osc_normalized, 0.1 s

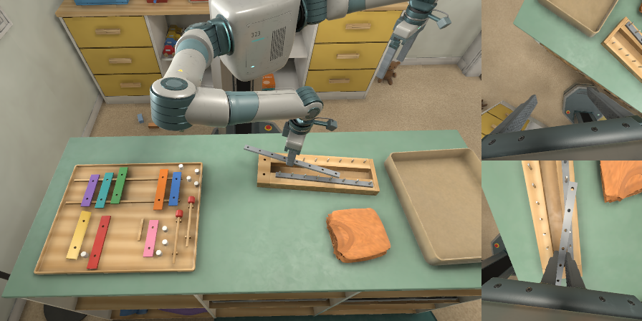R 517 -140 883, -1 -1 -100, 64 -76 0, 17. L 431 333 1026, 1 0 -100, 24 -97 0, 128. Base. Camera 911 -546 1658, -50 27 -82, 49 87 -1

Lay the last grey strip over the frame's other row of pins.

[0.031, 0.146, -0.001, 0.006, -0.005, 0.093, 0.86, 0.000, 0.002, -0.001, 0.000, 0.000, 0.000, -1.00, 0.000, 0.000, 0.000]
